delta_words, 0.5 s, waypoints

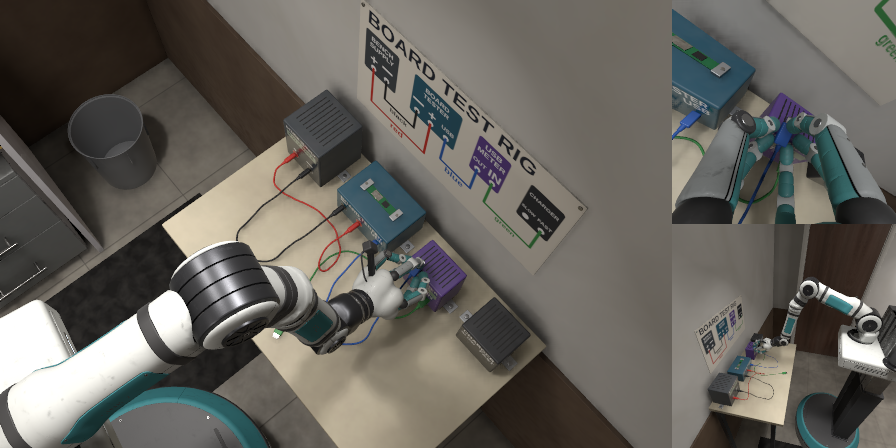R 139 1251 427, 68 48 56, 49 27 -83, 25, tips 0 -21 147, 18 -6 146, 11 15 146, -9 18 147, -17 -9 147. Base. Camera 1369, -1 92 39, 100 1 0

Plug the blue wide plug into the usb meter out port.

R left 1 down 7 near 1 tipaway 3 tipright 3 close 1t500502500i501500500m500502500r497498499l499504499 B500500500
